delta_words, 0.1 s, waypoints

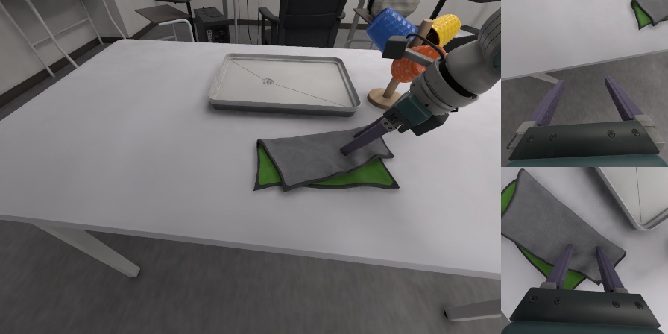R 205 279 300, -30 91 30, 72 1 70, 45. L -243 161 45, 12 83 54, 98 -1 -20, 80. Camera 298, 0 76 65, 100 0 0

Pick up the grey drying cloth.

R right 37 near 3 tipaway 1 cw 2 open 1 L near 1
